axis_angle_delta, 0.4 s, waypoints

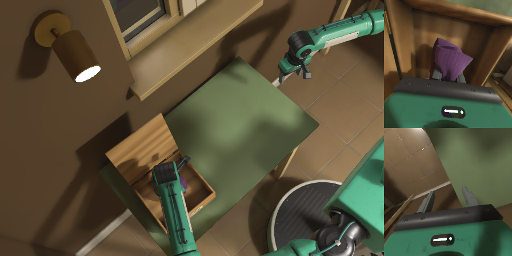R 542 -206 135, 0 1 -100, 34 94 1, 70. L 582 423 69, 0 -1 -100, -99 14 0, 25. Camera 231 566 1422, 32 -25 -91, -73 -68 -7

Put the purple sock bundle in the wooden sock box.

right position: 0.0 0.0 0.0
left position: 0.0 0.0 -4.3; rotation: 0.44 -0.01 -0.90 0.9; gripper: 6.0
